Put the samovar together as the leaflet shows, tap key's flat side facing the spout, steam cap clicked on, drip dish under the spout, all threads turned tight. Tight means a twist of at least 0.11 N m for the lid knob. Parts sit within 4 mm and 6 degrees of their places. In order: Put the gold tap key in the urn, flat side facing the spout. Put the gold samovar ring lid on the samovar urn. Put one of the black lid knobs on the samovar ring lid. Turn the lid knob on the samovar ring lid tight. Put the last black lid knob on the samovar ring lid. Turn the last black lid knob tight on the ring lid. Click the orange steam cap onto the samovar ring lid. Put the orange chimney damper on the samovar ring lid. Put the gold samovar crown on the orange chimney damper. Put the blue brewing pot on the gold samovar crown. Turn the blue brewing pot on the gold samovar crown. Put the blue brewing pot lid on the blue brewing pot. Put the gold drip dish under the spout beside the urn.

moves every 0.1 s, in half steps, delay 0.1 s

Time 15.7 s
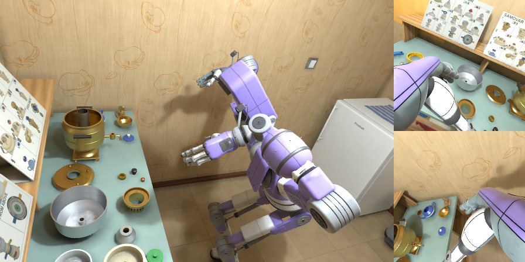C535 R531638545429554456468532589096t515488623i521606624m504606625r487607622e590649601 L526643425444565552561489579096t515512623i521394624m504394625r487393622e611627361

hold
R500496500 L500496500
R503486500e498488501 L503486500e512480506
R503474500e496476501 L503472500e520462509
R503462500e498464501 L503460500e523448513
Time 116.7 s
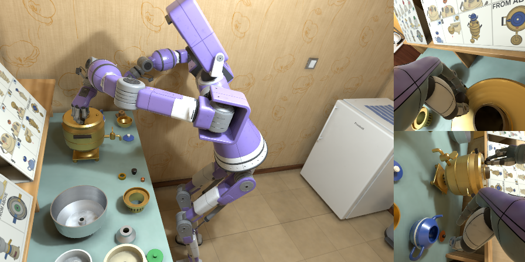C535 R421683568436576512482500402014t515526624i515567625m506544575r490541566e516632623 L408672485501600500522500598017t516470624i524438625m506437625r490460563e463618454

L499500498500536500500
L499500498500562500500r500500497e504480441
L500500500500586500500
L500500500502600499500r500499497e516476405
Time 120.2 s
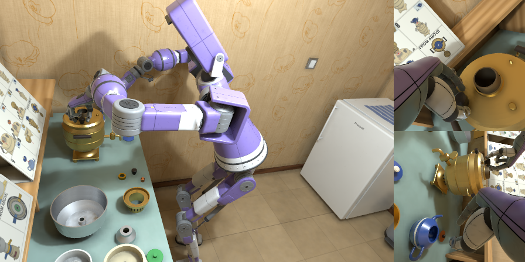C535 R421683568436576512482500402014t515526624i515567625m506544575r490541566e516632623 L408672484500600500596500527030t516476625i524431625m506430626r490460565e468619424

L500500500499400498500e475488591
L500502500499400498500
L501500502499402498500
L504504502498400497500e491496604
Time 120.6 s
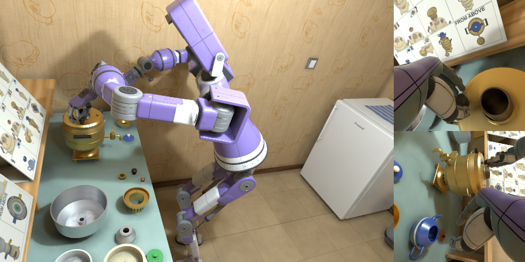C535 R421683568436576512482501402014t515526624i515567625m506544575r490541566e516632623 L408672484500600501556500583030t516476625i524431625m506430626r490460566e464619442

L504502502499418498500
L503498500498454501500e500490548
hold
hold
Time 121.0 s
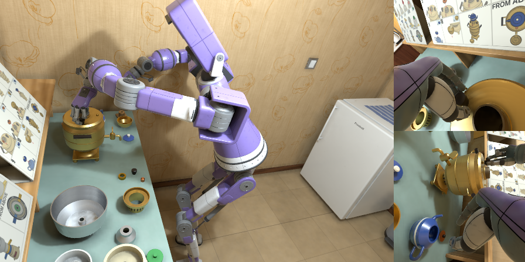C535 R421683568436576512482500402014t515526624i515567625m506544575r490541566e516632623 L408672484500600500521500598030t516476625i524431625m506430626r490460566e463617454

hold
Lt499495500i500505500m500506500
hold
Lt500495500i499506500m500506500
Lt500498500i499506500m500506500
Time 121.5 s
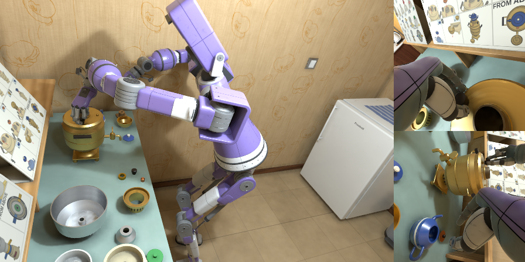C535 R421683568436576512482500402014t515526624i515567625m506544575r490541566e516632623 L408672484500600500522500598023t515473625i524434626m506434626r490460566e463617454

Lt500500499i500506500m500506500
Lt500497499i500502499m500502499
Lt501489497i499503498m500503497r500500498
Lt502481495i499505498m500505497r500500497
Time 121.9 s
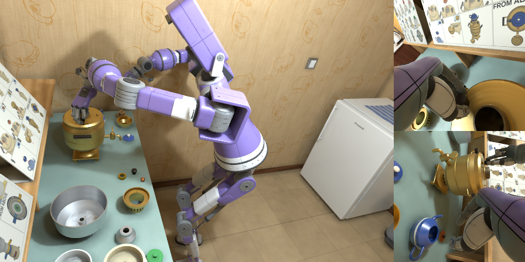C535 R421683568436576512482500402014t515526624i515567625m506544575r490541566e516632623 L408672484500600500522500598019t515473624i524438625m506438625r490460566e463617454

L498500501500510500500t502480495i499507498m499507497
L500498500500530500500t501482495i499508498r500500497
L499498498500556500500i498509497m499508496r500500497
L500500500502580499500t501484495
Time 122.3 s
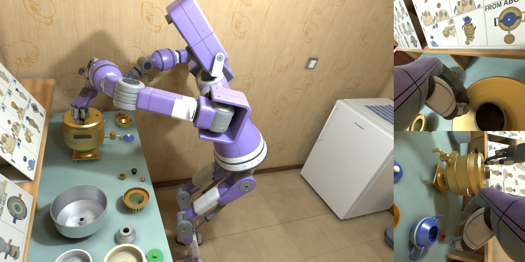C535 R421683568436576512482500402014t515526624i515567625m506544575r490541566e516632623 L408672484500600499542500591017t516470624i524437626m506438625r490460562e464616448

L500500500502594499500r500500497e513476413
L502498499502598499500
L502498499500598500500t500484495m500508497r500499497
L500498500500600500500
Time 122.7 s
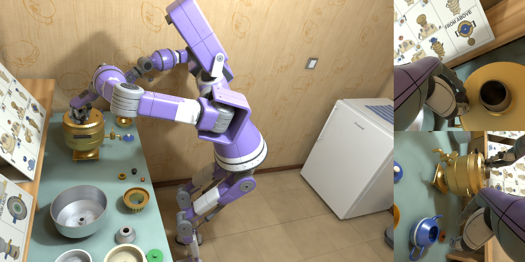C535 R421683568436576512482500402014t515526624i515567625m506544575r490541566e516632623 L408672484501600499590500544017t516470624i523437625m505438625r490459558e467613430

L500500500502600499500e531502417
L500500500502602499500r500499499
L502498499502598499500
L502500499502596499500
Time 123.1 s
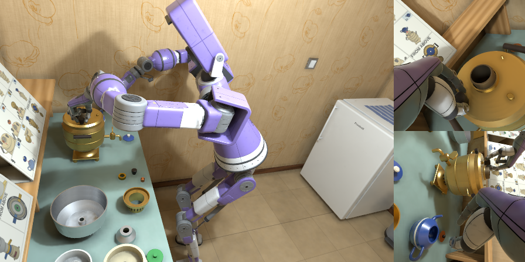C535 R421683568436576512482500402014t515526624i515567625m506544575r490541566e516632623 L408672485501600499597499474017t516470624i523437625m505438625r490458557e472615415

L500500500503592500500t499484495r499499499
L499498498503590500500
L499500498502584499500
L497500500502556499500e493522511
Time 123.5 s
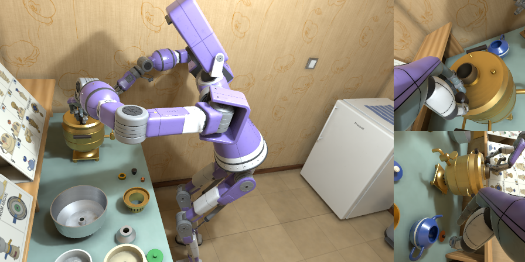C535 R421683568436576512482500402014t515526624i515567625m506544575r490541566e516632623 L408672484500600499563499422017t515470624i523437625m505438625r489457556e474621412

L498500501502524499500
hold
L501500502502500499500
hold
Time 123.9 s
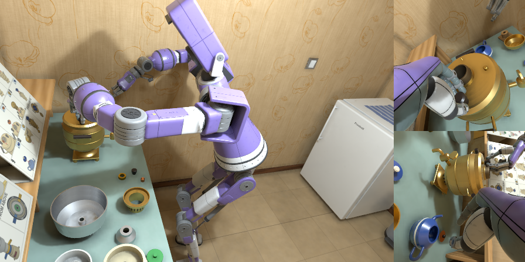C535 R421683568436576512482500402014t515526624i515567625m506544575r490541566e516632623 L408672485500600500554500416017t515470624i523437625m505438625r489457556e473622413

hold
Lt500487496i499507498m500506498
Lt500495499i500503499m500502499
L502500499500498500500t500501500i500499500m500499500
L502500499500490500500t500501500m500499500
L500500500499462498500t500502500i500498500m500498500
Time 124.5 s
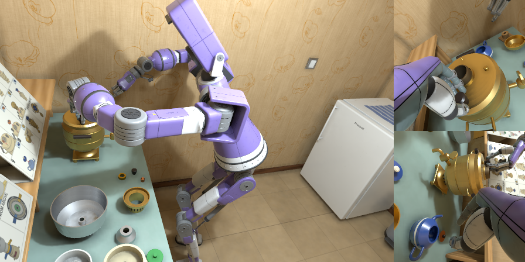C535 R421683568436576512482500402014t515526624i515567625m506544575r490541566e516632623 L408672485500600500555500416020t515471624i524436625m505436625r489457556e473623413

L500500500499432498500t500502500i500498500m500498500
L500500500498416501500t500504500i500495500m500495500r500500501
L500498500500410503500r500501505
L500498503500404500500m501497500
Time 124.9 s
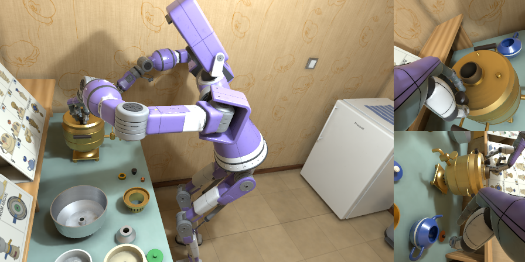C535 R421683568436576512482500402014t515526624i515567625m506544575r490541566e516632623 L408672484501600499591499459028t515475624i524432625m505432626r489457557e474616413

L500500503500398500500r501501505
L498500501498394501500r501501505
L498500501498392501500e469488583
L500500500500390500500r500501503
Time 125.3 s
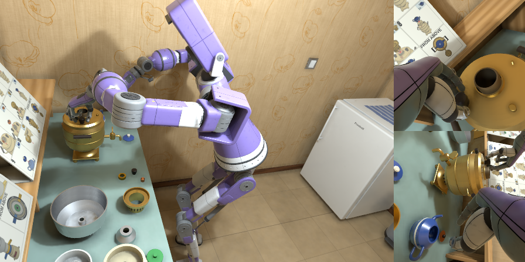C535 R421683568436576512482500402014t515526624i515567625m506544575r490541566e516632623 L408672484500600500595500531030t515476624i524431625m506431626r490459564e468613426

L500500500499390498500r500501502
L501500502499392498500e478514604
L501502502499390498500
L504502502497404500500
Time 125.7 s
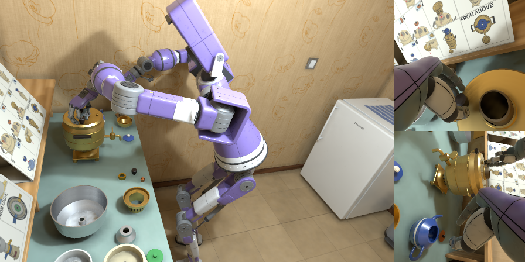C535 R421683568436576512482500402014t515526624i515567625m506544575r490541566e516632623 L407671484499600501545500589030t515476624i524431625m506431626r490460566e464616446

L504504502498444497500
L504502502499478498500
hold
hold
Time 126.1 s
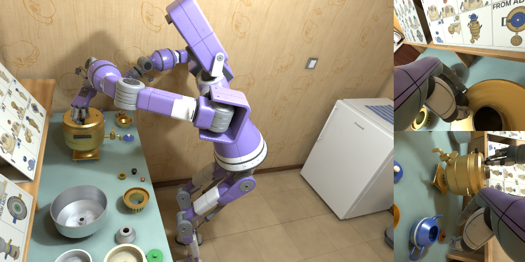C535 R421683568436576512482500402014t515526624i515567625m506544575r490541566e516632623 L408672485500600500521500598030t515476624i524431625m506431626r490460566e463618454

Lt500496500i500504500m500504500
Lt500495500i500505500m500506500
Lt500495500i500506500
Lt500495500i500506500m500506500
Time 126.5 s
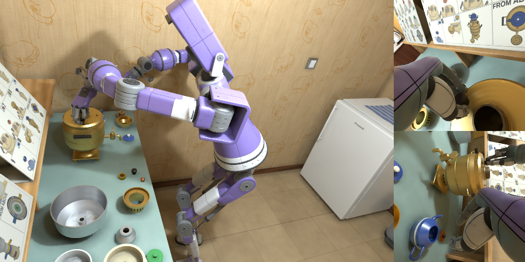C535 R421683568436576512482500402014t515526624i515567625m506544575r490541566e516632623 L408672485500600500521500598022t515472625i524435626m506436626r490460566e463618454

Lt500501500i500506500m500506500
Lt500498499i500502499m500502499
L500500500t501490497i499504498m500503497r500500498
Lt502482495i499505498m499505497r500500497
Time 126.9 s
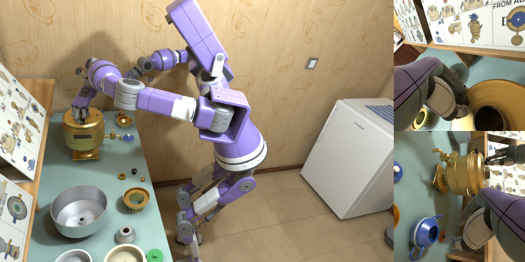C535 R421683568436576512482500402014t515526624i515567625m506544575r490541566e516632623 L408672484500600500522500598020t515472624i524438625m507438625r490460566e463618454

L500500500500506500500t502481495i498507498m499507497
L499500498500526500500i498508498r500500497e500486477
L499498498500550500500m500508497r500500497
L500498500502576499500t501484495i499509497
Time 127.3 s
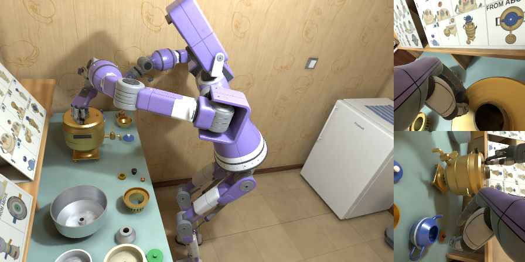C535 R421683568436576512482500402014t515526624i515567625m506544575r490541566e516632623 L408672484500600499539500592017t516470624i523437626m506438625r490460562e464616449

L500500500502592499500r500500497
L500500500500600500500e518484407
L500500500500600500500t500484495r500499497
L500500500502600499500e527496409
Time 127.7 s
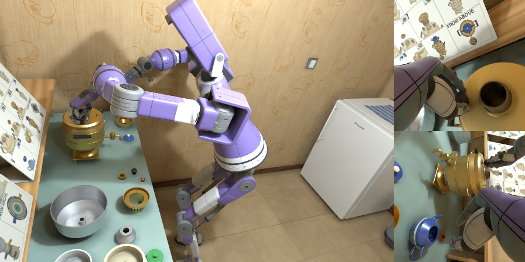C535 R421683568436576512482500402014t515526624i515567625m506544575r490541566e516632623 L408672484500600499584500554017t516470624i524437625m506438625r490460559e465614435

L502500499502600499500
L503500500502600499500r500499499e530508425
L500500500502600499500
L500500500502598499500
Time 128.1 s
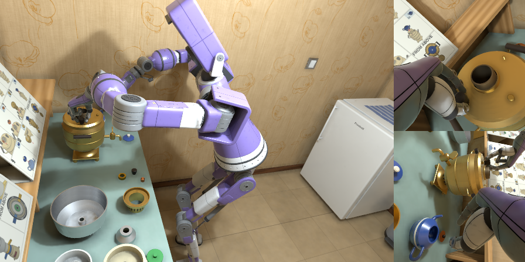C535 R421683568436576512482500402014t515526624i515567625m506544575r490541566e516632623 L408672484501600499597499478017t516470624i524437625m506438625r490458557e472615416

L500500500502594499500t499484495r500499499
L500500500503590498500
L499500498503588498500
L497500500503564500500
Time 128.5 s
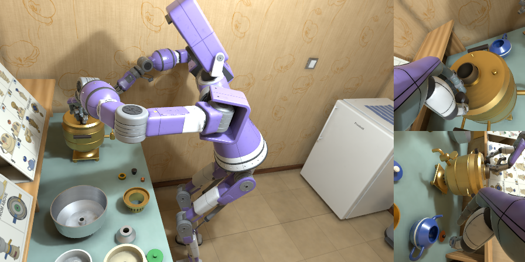C535 R421683568436576512482500402014t515526624i515567625m506544575r490541566e516632623 L409672484501600499564499423017t515470624i524437625m506438625r490457556e474621412

hold
L501500502500508500500
hold
hold
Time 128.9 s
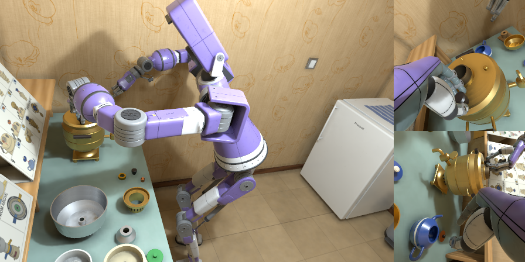C535 R421683568436576512482500402014t515526624i515567625m506544575r490541566e516632623 L408672484500600500553500415017t515470624i524437625m506438625r490457556e473623413

L500500500500498500500t500485496i499508498
Lt500493498i499504499m500503499e500490500
L500500500500498500500t500501500i500499500m500499500
L500500500500492500500
L500500500500462500500t500501500i500498500m500498500
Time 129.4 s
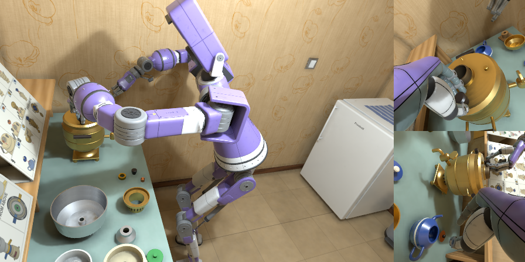C535 R421683568436576512482500402014t515526624i515567625m506544575r490541566e516632623 L408672485500600500555500416020t515472624i524437625m506437625r490457556e473622412

L500500500500432500500t500502500i500498500m500498500
L500500500500414500500t500504500i500496500m500496500
L500498500500410500500i500496500m500496500r500502504
L498498501500404500500r500501505
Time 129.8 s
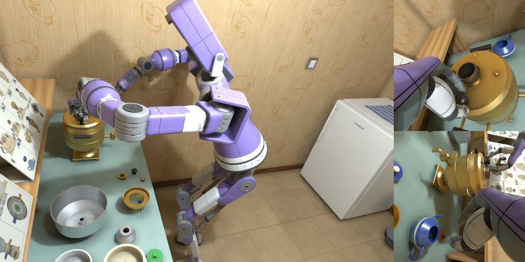C535 R421683568436576512482500402014t515526624i515567625m506544575r490541566e516632623 L408672484501600500587499451026t514474624i524433625m506433625r490457556e474615413

L498500501498398501500m500498500r500501505
L498500501498394501500r500501506
L500500503498390501500r500501505
L501500502499390498500e469496596
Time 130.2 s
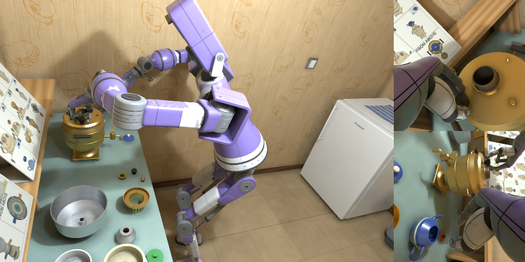C535 R421683568436576512482500402014t515526624i515567625m506544575r490541566e516632623 L408672484500600500598500521030t514476624i524431625m506431625r490460563e468614426

L501502502499388498500r500500502
L500500500497390500500
L501502502497390500500
L503502500499402498500e493514597
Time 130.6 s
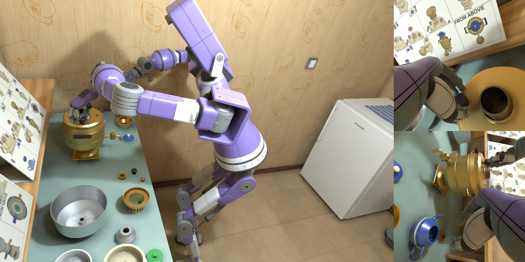C535 R421683568436576512482500402014t515526624i515567625m506544575r490541566e516632623 L408672484500600500554500584030t514476624i524431625m506431625r490460566e464616446

L504502502499444498500
L503498500499478498500
hold
hold
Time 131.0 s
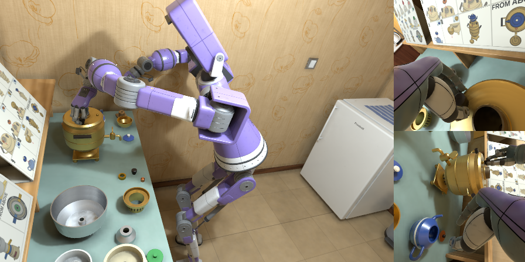C535 R421683568436576512482500402014t515526624i515567625m506544575r490541566e516632623 L408672484500600500521500598030t514476624i524431625m506431625r490460566e463617454

Lt501496500i500504500m500504500
Lt501495500i500505500m500505500
Lt501495500i500505500m500505500
Lt500495500i500506500m500505500
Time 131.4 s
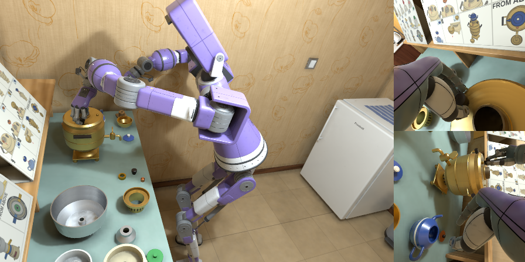C535 R421683568436576512482500402014t515526624i515567625m506544575r490541566e516632623 L408672484501600500521500598023t515473624i524435626m506435625r490460566e463617454

Lt500501500i500505500m500505500
Li500501500m500503500
Lt500493498i499503498m500502498r500500499
Lt501485496i499505498m500504497r500500497
Lt501483495i499506498m500505497
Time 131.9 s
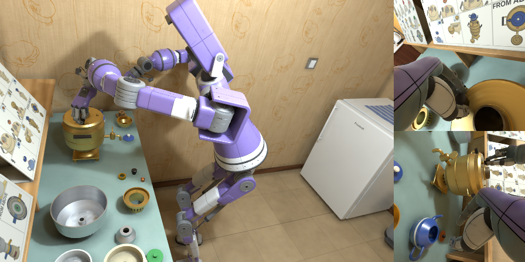C535 R421683568436576512482500402014t515526624i515567625m506544575r490541566e516632623 L408672484501600500522500598019t515472624i524438625m506438625r490460566e463617454

Lt501487496m500505498r500500497
L500500500500506500500r500500497
L500500500500526500500m500506498
L500500500500550500500t501487497r500500497
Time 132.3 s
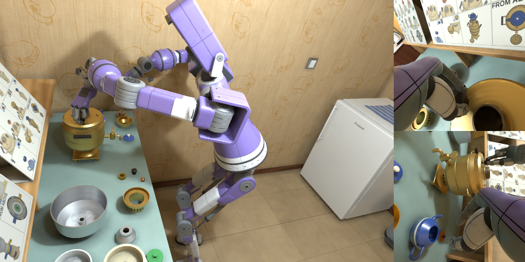C535 R421683568436576512482500402014t515526624i515567625m506544575r490541566e516632623 L408672485501600500523500597018t515470624i524438625m506437625r490460562e463617454

L499500498501574502500r500500497e505478429
L500500500503590500500t501486497i498507498
L500500500502594499500t501484495m500507497r500499498
L500500500502596499500t501484495i498509497m499508497r500499498e521486411
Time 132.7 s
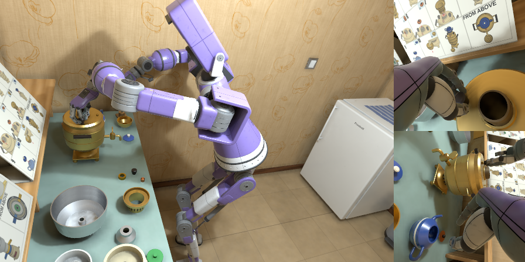C535 R421683568436576512482500402014t515526624i515567625m506544575r490541566e516632623 L408672485500600500572500570017t516470624i524438625m506437625r490460558e465613436

L502500499502594499500
L502500499500586500500r500499499
L500500500500552500500
hold
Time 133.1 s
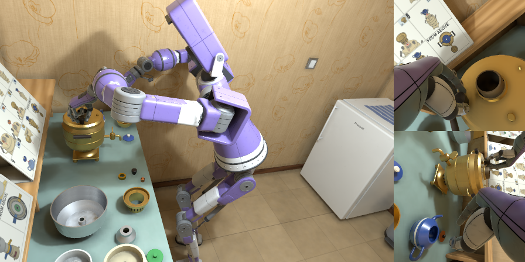C535 R421683568436576512482500402014t515526624i515567625m506544575r490541566e516632623 L408672484500600499599500515017t516470624i524438625m505438625r490458556e470613422

Lt500484495r499499499
hold
hold
Lt500489497i499506498m500505498
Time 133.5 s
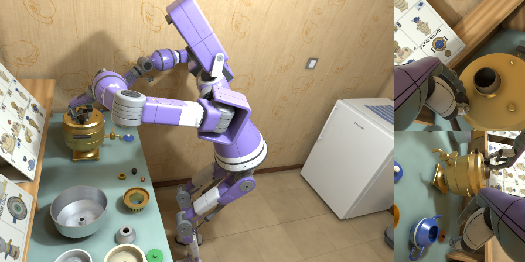C535 R421683568436576512482500402014t515526624i515567625m506544575r490541566e516632623 L408672485500600499599500512017t516470624i524438625m505438625r489457555e470613422

Lt500498500i500501500m500501500
L500500500500498500500t500501500i500499500m500499500
L500500500500490500500t500501500i500498500m500498500
L500500500500456500500t500502500i500498500m500498500
L500500500500422500500t500502500i500498500m500498500e480492565
L498500501500404500500t500504500i500495500m500495500r501501503
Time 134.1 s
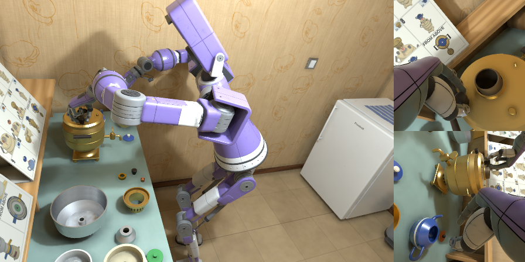C535 R421683568436576512482500402014t515526624i515567625m506544575r490541566e516632623 L408672484501600500595499532022t516473625i524435625m505435625r489457555e467612429

L498500501498398501500t500503500r501501505
L501500502498398501500m501497500r500501505
L503500500497406500500r500501506e488516594
L503500500499438498500r500501505
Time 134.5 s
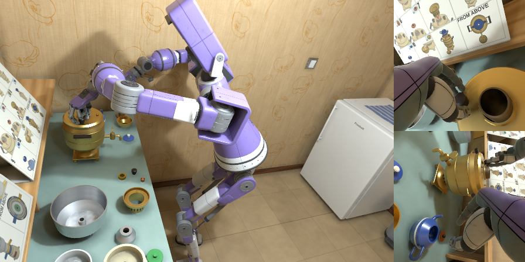C535 R421683568436576512482500402014t515526624i515567625m506544575r490541566e516632623 L408672484500600500551500586030t516476625i524431625m506431625r490458560e464615447

Lr500501504
Lt499500500
Lr500500501
Lt500497500i500503500m500503500r500500501
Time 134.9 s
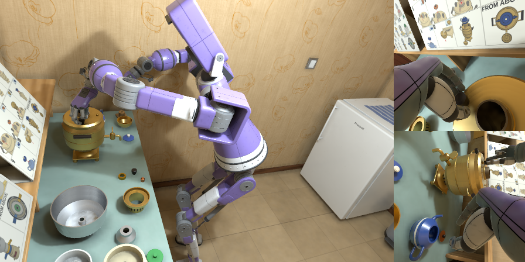C535 R421683568436576512482500402014t515526624i515567625m506544575r490541566e516632623 L408672484501600500534500594030t515476625i524431625m506431625r490460565e464616450

Lt500494500i500505500m500505500
Li500505500m500505500
Lt500495500i500505500m500505500
Lt500501500i500505500m500505500
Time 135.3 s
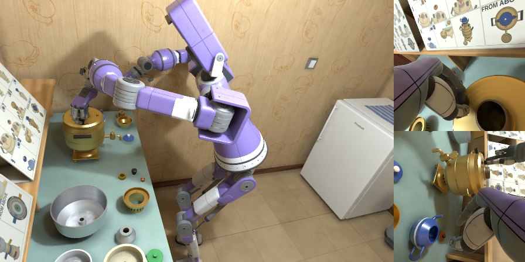C535 R421683568436576512482500402014t515526624i515567625m506544575r490541566e516632623 L408672484501600500535500594021t515472625i524435625m506436625r490460566e464616450

Lt500501500i500503500m500501500
Lt500492498i499503499m500503499r500500499
Lt501484495i499504498m500504497r500500497
L500502500500502500500t502479494i499507498m500507497
L500500500500522500500t502482495i499508498r500500497
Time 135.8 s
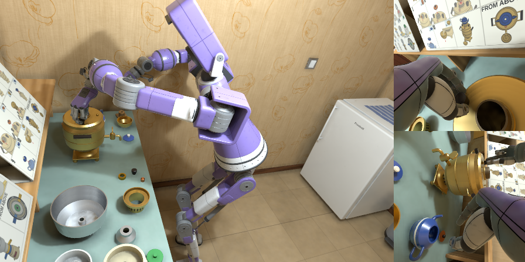C535 R421683568436576512482500402014t515526624i515567625m506544575r490541566e516632623 L408672485501600500535500594018t515470624i524437625m507437625r490460564e464616450

L500500500500544500500i499509497m499508497r500500497
L499500498500556500500i498509497
L500500500500562500500r500500497
L500500500502562499500e513484439
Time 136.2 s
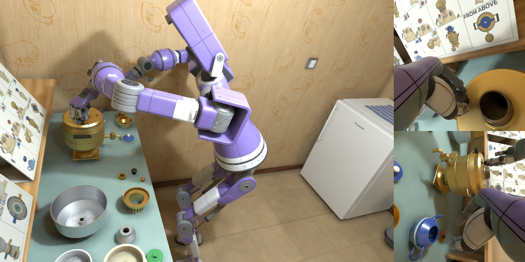C535 R421683568436576512482500402014t515526624i515567625m506544575r490541566e516632623 L408672484501600499566500575017t516469624i524437625m506438625r490459560e465614440

L500500500502562499500r500499497
L500500500500554500500
L500500500501548502500
L500500500503544500500t500483495r500499498
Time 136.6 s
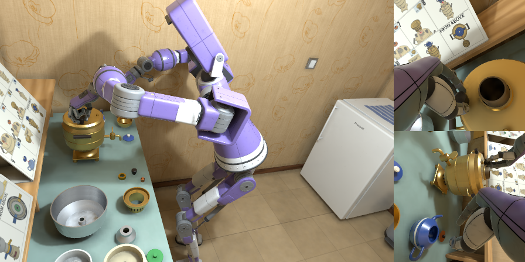C535 R421683568436576512482500402014t515526624i515567625m506544575r490541566e516632623 L408672485500600499590500544017t516470624i523437625m506438625r490459558e467612430

L500500500502542499500
L500500500500542500500e512496467
L500500500500542500500
L500500500502542499500
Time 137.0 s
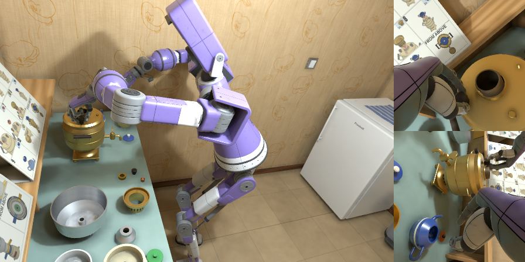C535 R421683568436576512482500402014t515526624i515567625m506544575r490541566e516632623 L408672484500600499599500515017t517469624i523436626m505438625r490458556e470612423

L501500502502540499500t497484495i499510497r500499500
L501500502500526500500
hold
Lt495485495
